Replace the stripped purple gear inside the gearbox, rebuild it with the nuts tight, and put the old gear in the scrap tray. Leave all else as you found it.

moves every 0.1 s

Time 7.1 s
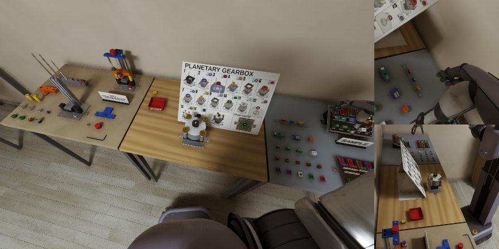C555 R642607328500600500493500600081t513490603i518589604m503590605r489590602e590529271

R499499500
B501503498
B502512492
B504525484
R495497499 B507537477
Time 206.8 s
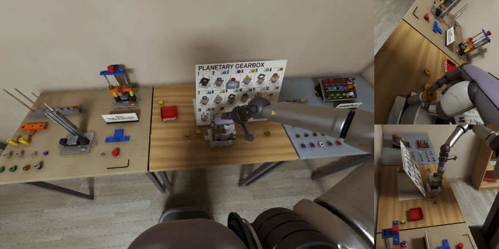C555 R535632332500600500406500533011t513523604i513555606m506536560r492534553e600555276

R499500499500492499500i501490497m500500497
R500500499499472499500m500500497r500500498
R500500499499452499500r500500498
R499500500499436500500m500500497r500500498
R499500500499428501500
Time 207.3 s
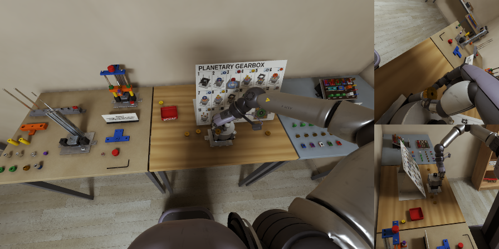C555 R535632332502600500402502480010t513524604i512557605m506536556r492534550e597558282

R498499499499423501500t499508498i502488497m500500497r500500498
R498499499499422501500
R499500499499422500500
R499500499499422500500m500501499r500501499
R499499499499422500500
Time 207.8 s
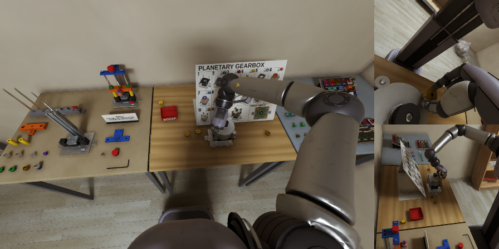C555 R535632332500600500475500403011t513523605i512556605m506537553r492534548e579559299

R499499499499422500500
R500499499500422499500r499501499
R500499499500422499500
R500499500500422499500
R499500500499422499500
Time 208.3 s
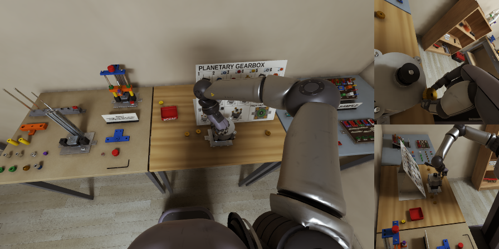C555 R535632332500600500577500436011t513523605i513555605m506537553r491536547e567555304

R499499500499422499500e504485495
R499499500499422499500
R500500500500423500500
R499500500500423500500
R499499499500423500500
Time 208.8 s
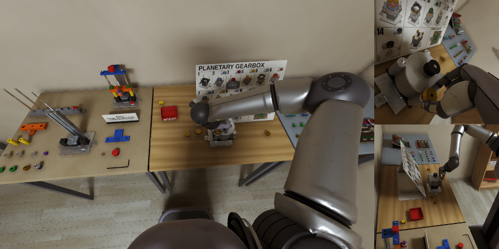C555 R536632332500600500591500541011t512522605i513555605m506537553r491536547e572549301

R499499499500422499500
R499499499500422499500
R499499499500426499500e549499458
R498499499500447500500
R499499499501471500500t499511497r500501499
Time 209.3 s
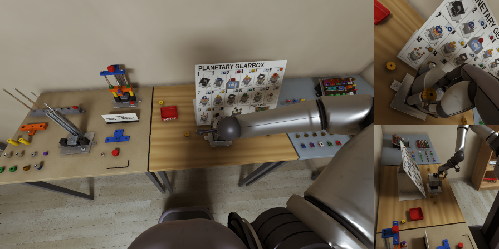C555 R535632332501600500521500598011t513523605i513555605m506537553r491536547e589545287

hold
R499500500500497500500
hold
hold
hold
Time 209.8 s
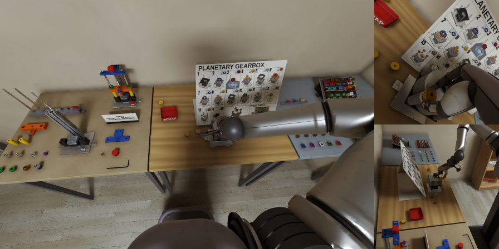C555 R535632332500600500511500599011t512523604i513555605m506537553r491537546e591546285

R499499500500506500500t500505499i501495499
R499499500500514500500t500501500i500500501
R499497500500533500500t500499500i500502500
R500495500500551500500t500497500i500503500
R499494500500563499500t500496500i500503499e461501533
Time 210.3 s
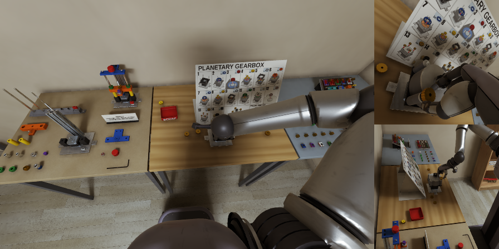C555 R535631332500600500550501587015t512520605i513558606m506537553r491537546e585545290

R498493499501568499500
R498495499501569499500t501498500i500502500
R499497498501570499500t501500500m500499503r500499503
R499499498500570500500m500499506r500499504
R498499498500570500500m500499507r500499504
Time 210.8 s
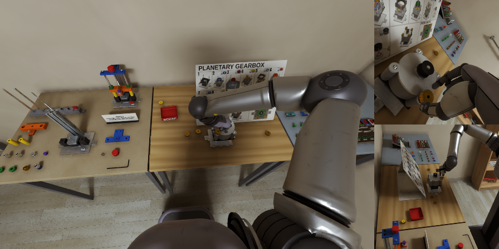C555 R536630332500600500600500505017t513518605i513561606m506536557r491536549e570548301

R498499498500570500500r500499505
R498499499500570500500m499500504
R499499499500570500500r501499504
R499499499500569500500
R499499498500569500500m500501501
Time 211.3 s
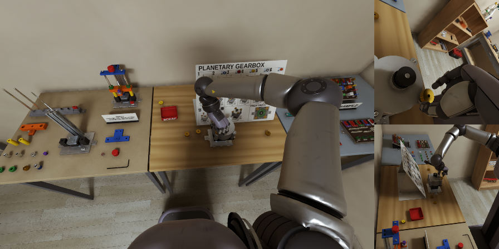C555 R535630332500600500557500418017t513518605i513561606m505536562r492534555e567555304

R499500499500570500500
R499501499500570500500r500500501e527512489
R499503499500570500500
R499504499500570500500
R499505499500566500500
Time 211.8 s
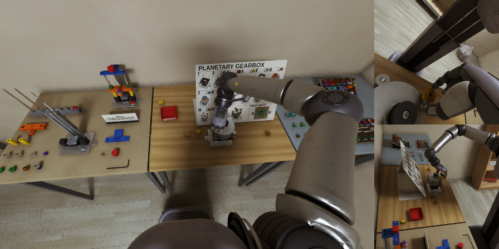C555 R535631332500600500461501408018t513518605i513561606m505537562r492534556e578559299

R499503499500548500500
hold
hold
hold
hold
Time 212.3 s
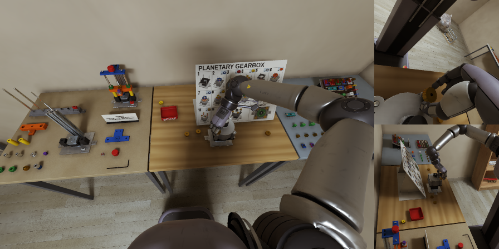C555 R535632332500600500434500425018t513518605i513561606m505537562r492534556e585559295

R500500499500500500500
Rt500506500i500494500
hold
Rt500506500i500494500
Rt500501499
Rt500505498i500494498m500500499r500500499
Rt500507498i501492498m500500497r500500497
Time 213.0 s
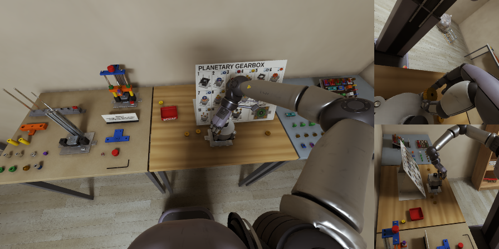C555 R535632332500600500434500425012t513522605i513557606m505537562r492534556e585559295

R499499500500495500500i501492498
R499499500500486500500m500500497
R499499500500471500500m500500497r500500498
R499499499500454500500i501492498r500500498
R499499499500442500500
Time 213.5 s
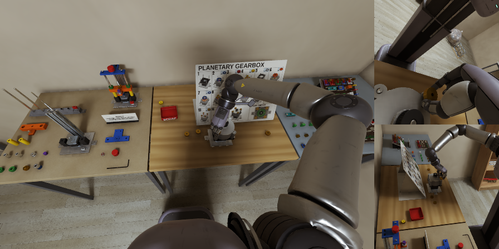C555 R535632332500600500457500410011t513523604i513556606m505537558r492534552e580559298

R499499499500436499500m500500497r500500498
R499499499500434499500
R499499499499433499500
R499499500499433499500r500501499
R499499500499433500500
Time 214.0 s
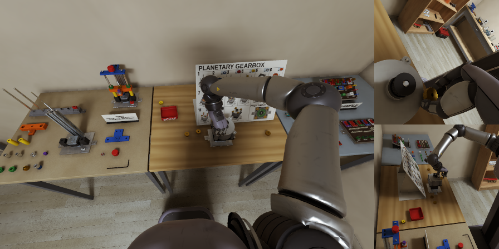C555 R535632332500600500548500412011t513522604i512556605m505537555r492534550e568557304

R499499499500437500500
R499498499500444500500
R499499499500452499500
R499499499500456499500e505492496
R499499499500458500500
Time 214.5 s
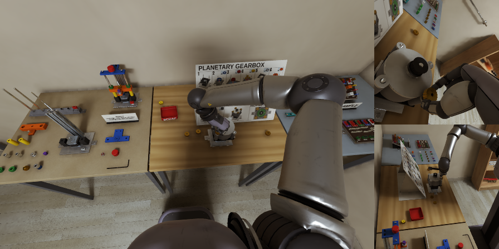C555 R535632332500600500594500467011t513522604i512555605m505537555r492535549e567552304

R499499499500458500500
R499499499500458500500
R499499499500458500500
R499499499499458500500
R499499499500458500500
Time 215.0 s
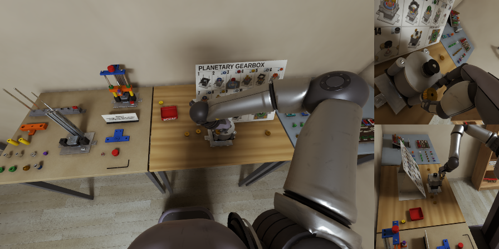C555 R535632332500600500596500528011t513522604i513556605m505537555r492535549e572548300

R499499499500458500500
R499499499500458500500
R499499499500458499500e526496482
R499499499500458499500
R499498499500466500500
